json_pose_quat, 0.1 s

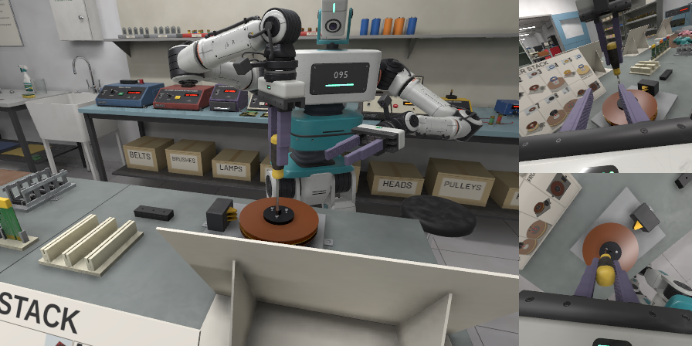R 469 -300 230, 1 0 -100, -99 -16 -1, 29. L 451 -141 209, 35 -92 -16, -94 -34 -9, 52. Base. Camera 1046 -474 463, -89 20 -41, 22 97 -1
{"right": {"position": [0.469, -0.300, 0.230], "rotation": [0.003, -0.760, 0.650, -0.004], "gripper": 0.029}, "left": {"position": [0.451, -0.141, 0.209], "rotation": [0.341, 0.606, -0.461, 0.551], "gripper": 0.052}, "base": [0.000, 0.000, 0.000]}

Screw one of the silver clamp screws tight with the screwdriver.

{"right": {"position": [0.468, -0.301, 0.229], "rotation": [0.003, -0.900, 0.437, -0.008], "gripper": 0.019}, "left": {"position": [0.451, -0.141, 0.210], "rotation": [0.342, 0.605, -0.461, 0.552]}}
